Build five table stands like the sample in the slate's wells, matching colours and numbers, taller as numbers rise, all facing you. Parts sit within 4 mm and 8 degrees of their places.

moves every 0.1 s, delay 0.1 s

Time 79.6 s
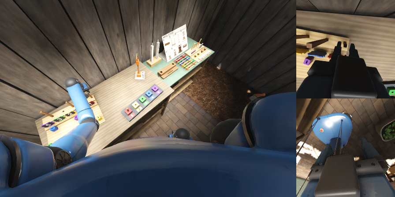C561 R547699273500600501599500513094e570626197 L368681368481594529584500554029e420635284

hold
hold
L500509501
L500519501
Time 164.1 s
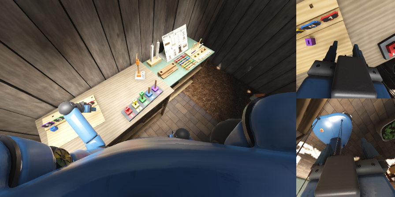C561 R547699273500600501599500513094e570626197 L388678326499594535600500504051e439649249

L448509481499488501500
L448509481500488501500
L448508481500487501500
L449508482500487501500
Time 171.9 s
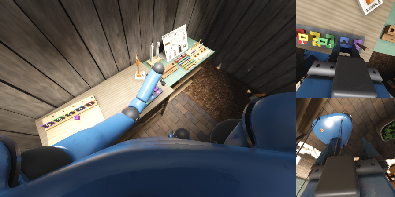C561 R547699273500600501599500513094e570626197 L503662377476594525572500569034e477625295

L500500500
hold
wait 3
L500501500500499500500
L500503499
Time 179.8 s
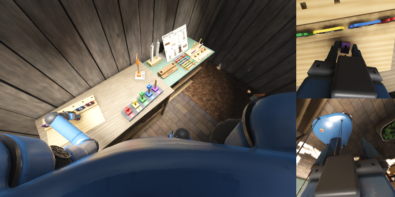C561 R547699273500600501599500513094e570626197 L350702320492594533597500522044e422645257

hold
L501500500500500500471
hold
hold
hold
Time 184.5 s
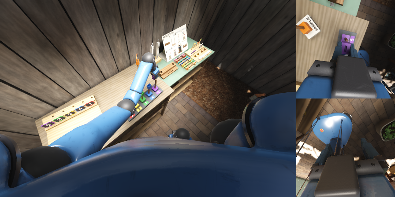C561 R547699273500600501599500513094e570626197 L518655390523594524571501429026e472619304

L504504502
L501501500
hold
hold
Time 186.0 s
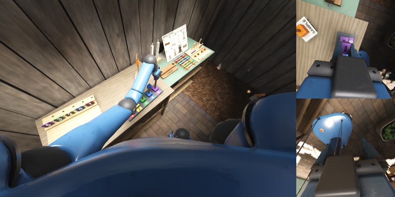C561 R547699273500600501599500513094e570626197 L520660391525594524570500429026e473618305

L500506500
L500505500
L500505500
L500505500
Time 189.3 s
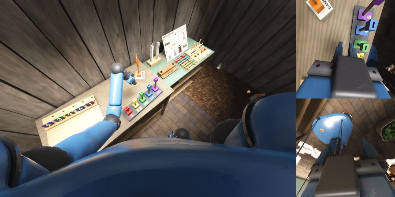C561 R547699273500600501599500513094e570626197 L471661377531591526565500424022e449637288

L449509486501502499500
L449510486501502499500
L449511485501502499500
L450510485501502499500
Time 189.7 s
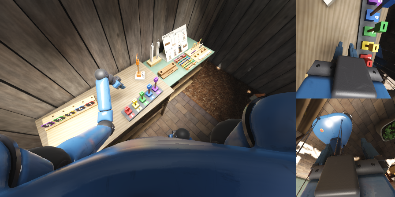C561 R547699273500600501599500513094e570626197 L448666371534590527562500422022e441640282

L449511485501502499500
L449511485501502499500
L450511485
L450511485500502500500
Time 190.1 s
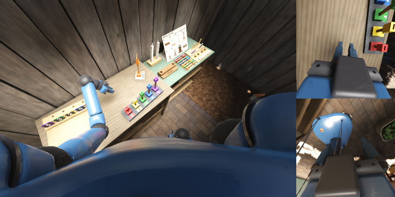C561 R547699273500600501599500513094e570626197 L426670364537589528560500420022e433641277

L449511485501502499500
L449511486501502499500
L449511486501502499500
L449511486501502499500
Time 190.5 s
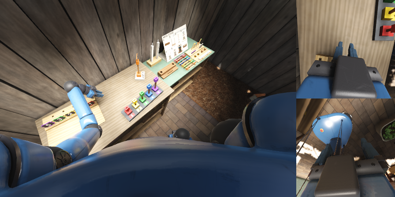C561 R547699273500600501599500513094e570626197 L403675358539588527557500418022e424640276

L450513486501502500500
L452514487500502500500
L458514488500502500500
L466514490501501500500
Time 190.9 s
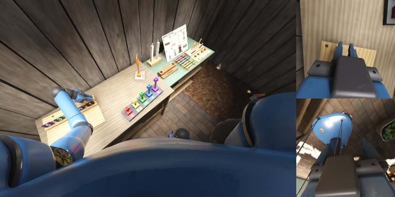C561 R547699273500600501599500513094e570626197 L381681352542587527554500416022e413636278

L479514493
L489511496500500500500
L496506499
hold
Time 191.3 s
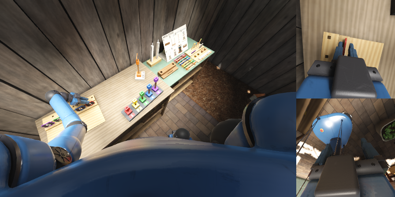C561 R547699273500600501599500513094e570626197 L373687350543586527554500416022e406632279

hold
hold
hold
L500507499
L499513499499501500500
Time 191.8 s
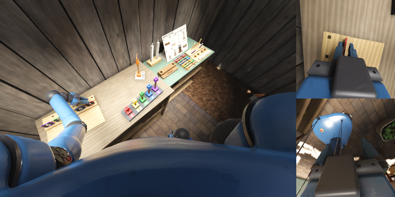C561 R547699273500600501599500513094e570626197 L373687350542586527554500416022e406632279

L499514500
L500512501
L500509500
L500505500
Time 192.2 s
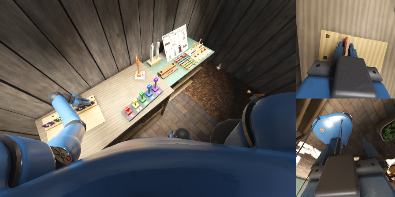C561 R547699273500600501599500513094e570626197 L373693350543587526553500415022e405631280

L500502500
hold
L500500500
L500500500500500500479
hold
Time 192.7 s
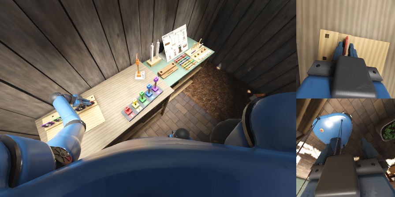C561 R547699273500600501599500513094e570626197 L373694350542587526553500415022e405631280

hold
hold
hold
hold
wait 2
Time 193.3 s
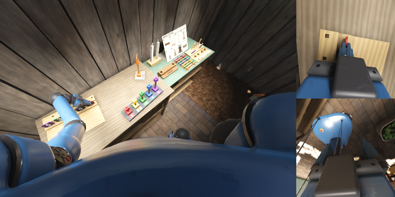C561 R547699273500600501599500513094e570626197 L373694350543587526553500415005e405631280

L500490500
L501481500
L508480498500499500500
L518483496
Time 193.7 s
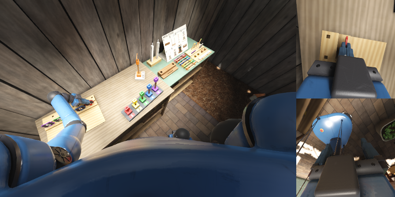C561 R547699273500600501599500513094e570626197 L373689350542587526553500415005e406631279

L530484494500498500500
L540484493500497500500
L547485491500497500500
L549485491500497499500
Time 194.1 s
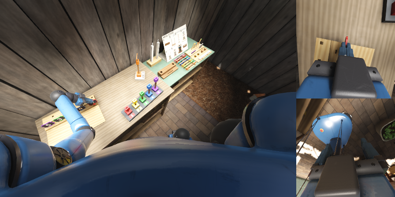C561 R547699273500600501599500513094e570626197 L388682347540587528556500417005e416639273

L549486491500497499500
L549486491500497499500
L549486490500497499500
L549485491500497499500
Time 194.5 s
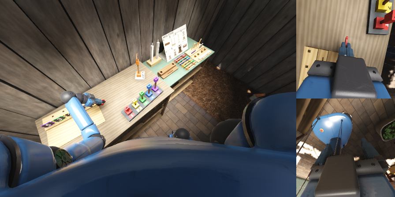C561 R547699273500600501599500513094e570626197 L409676342539587530561500420005e429646263

L549485491500497499500
L549486491500497499500
L549486491500497499500
L548486491500497499500
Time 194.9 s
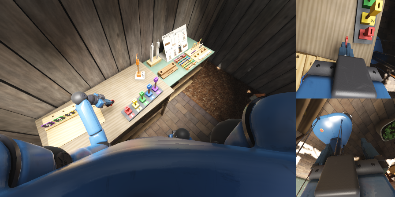C561 R547699273500600501599500513094e570626197 L431669338538587532565500424005e439649254

L547486491500497500500
L547487491500497500500
L541491492500497499500
L533497494501498499500
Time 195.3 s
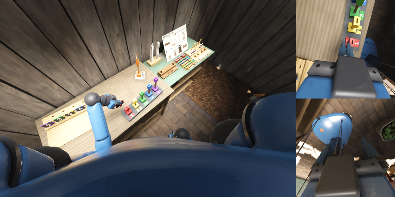C561 R547699273500600501599500513094e570626197 L451663334536587534568500427005e444650246

L521503497
L510507498500499500500
L504505499
L501502500
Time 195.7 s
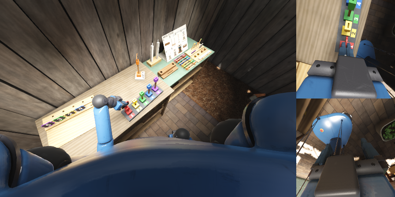C561 R547699273500600501599500513094e570626197 L459665332535587535570501428005e445650241

hold
hold
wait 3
L500501500
L500502500
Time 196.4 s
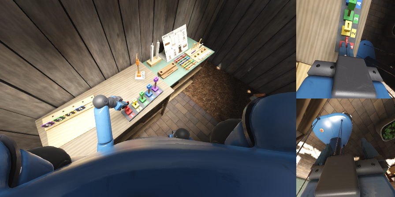C561 R547699273500600501599500513094e570626197 L459665332535587535570501428005e446650240

L500504500
L500505500
L500506500
L500506500
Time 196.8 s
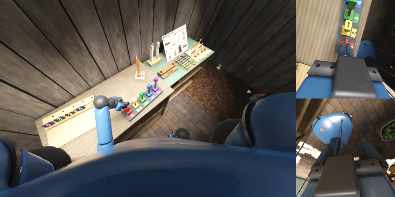C561 R547699273500600501599500513094e570626197 L459667332535587535570501428005e446650240

L500505500
L500505500
L500505500
L500505500
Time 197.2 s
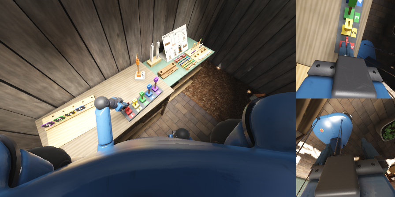C561 R547699273500600501599500513094e570626197 L459670332535587535570501428005e446650238

L500505500
L500504500
hold
hold
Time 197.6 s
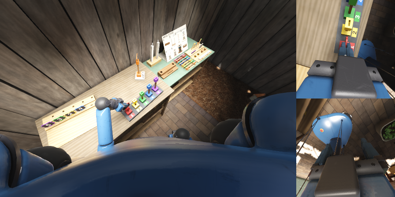C561 R547699273500600501599500513094e570626197 L459672332535587535570501428005e446650238

L500500500500500499513
hold
hold
hold
hold
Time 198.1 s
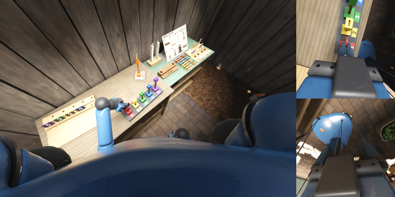C561 R547699273500600501599500513094e570626197 L459671332536586535570500428005e446649238

hold
hold
hold
hold
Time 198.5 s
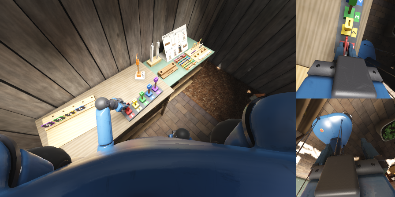C561 R547699273500600501599500513094e570626197 L459672332536586535570500428018e446650238

hold
hold
L500489500500500500504
L499479500
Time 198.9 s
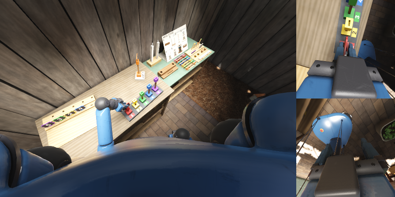C561 R547699273500600501599500513094e570626197 L459672332536586535570500428018e446649238

L494479500500501500500
L487484501
L473492502500501500500
L461499503500502500500
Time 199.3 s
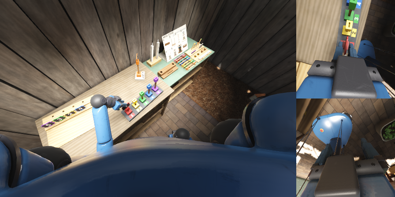C561 R547699273500600501599500513094e570626197 L456663332536586535569500428022e445650242

L454506503500503500500
L451510503
L450513502500502500500
L450514501499503501500
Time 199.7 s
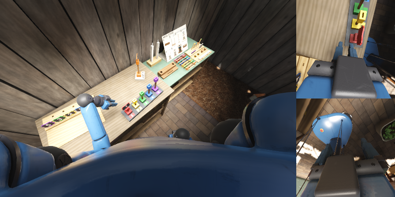C561 R547699273500600501599500513094e570626197 L437665334538586534567500426022e443649248

L450515500
L450516499499502502500
L450517498499502502500
L451517498499502502500
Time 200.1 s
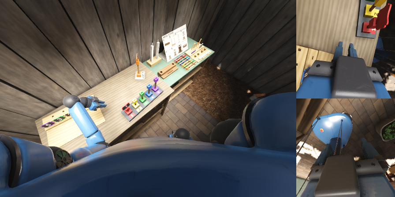C561 R547699273500600501599500513094e570626197 L415672334539587532564500423022e436648255

L451517498499502502500
L450516497498502503500
L450515496498502503500
L450513496498502503500
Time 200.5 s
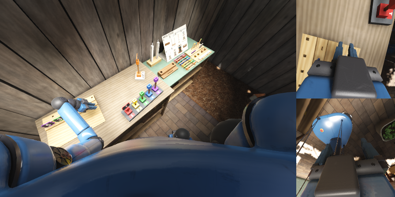C561 R547699273500600501599500513094e570626197 L393679333538588529561500421022e426645261

L449510496498502503500
L448508495498502503500
L448505494498503504500
L448501493498503504500
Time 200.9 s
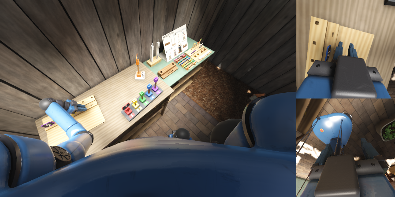C561 R547699273500600501599500513094e570626197 L371684332536590525558500419022e412639268

L449498493498502504500
L450497492497502504500
L456500493497502504500
L465503494498501504500
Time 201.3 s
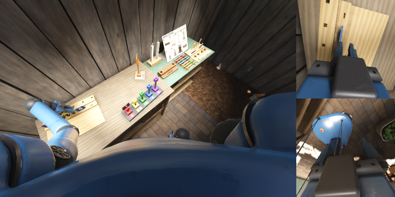C561 R547699273500600501599500513094e570626197 L348684329532592521555500416022e396629273

L478506496
L488508498
L496505499500500501500
L499501500
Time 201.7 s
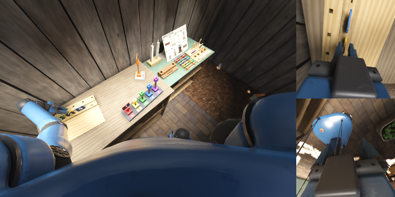C561 R547699273500600501599500513094e570626197 L337687327529594519554500416022e388620276

hold
hold
hold
L501508500
L501515499
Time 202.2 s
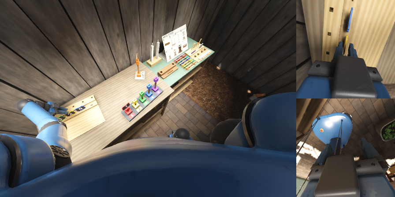C561 R547699273500600501599500513094e570626197 L337687327529594519554500416022e388620276

L500516499
L499514500500500501500
L500511500
L500507500
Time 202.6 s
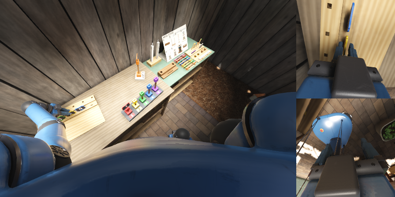C561 R547699273500600501599500513094e570626197 L337694327529594519554500416022e387619276

L500503500
hold
hold
L500500500500500500479
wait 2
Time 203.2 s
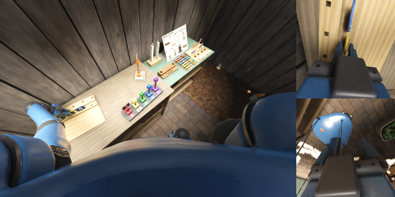C561 R547699273500600501599500513094e570626197 L337696327528594519554501416022e386619277

hold
hold
hold
hold
hold
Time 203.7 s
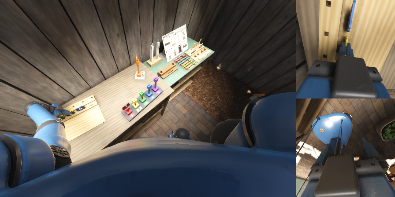C561 R547699273500600501599500513094e570626197 L337696327528594519554501416005e386618277

L500488500
L501474500
L504462503501500499500
L510456506501500498500
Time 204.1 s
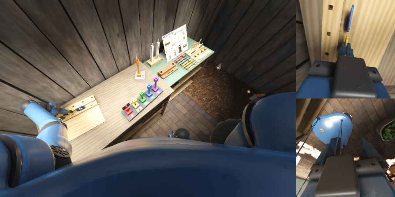C561 R547699273500600501599500513094e570626197 L337688327528594519554501416005e388621276

L517458511502500496500
L526467516503499494500
L535479523504499492500
L542489528505498491500
